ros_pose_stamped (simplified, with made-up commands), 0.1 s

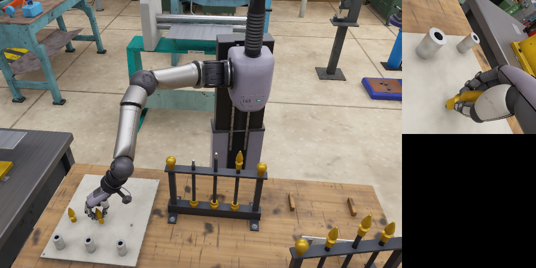R 484 -558 43, 0 0 -100, 23 -97 0, 9, tips 13 32 104, 18 54 104, 3 54 104, -8 34 56. Base. Camera 1177 -276 906, -79 6 -61, 7 100 0
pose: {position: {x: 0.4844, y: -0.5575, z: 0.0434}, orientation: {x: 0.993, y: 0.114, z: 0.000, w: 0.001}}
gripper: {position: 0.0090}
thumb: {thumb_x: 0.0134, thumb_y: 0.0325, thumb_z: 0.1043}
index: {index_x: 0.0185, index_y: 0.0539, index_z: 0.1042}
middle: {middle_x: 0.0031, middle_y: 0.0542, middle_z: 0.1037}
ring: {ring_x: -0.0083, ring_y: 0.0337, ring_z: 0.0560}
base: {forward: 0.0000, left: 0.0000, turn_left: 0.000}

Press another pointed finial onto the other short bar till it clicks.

pose: {position: {x: 0.4803, y: -0.5418, z: 0.0867}, orientation: {x: 0.991, y: 0.125, z: 0.041, w: 0.035}}
gripper: {position: 0.0000}
thumb: {thumb_x: 0.0126, thumb_y: 0.0479, thumb_z: 0.0983}
index: {index_x: 0.0178, index_y: 0.0483, index_z: 0.1027}
middle: {middle_x: 0.0031, middle_y: 0.0478, middle_z: 0.1014}
ring: {ring_x: -0.0091, ring_y: 0.0337, ring_z: 0.0555}
base: {forward: 0.0000, left: -0.0001, turn_left: -0.001}
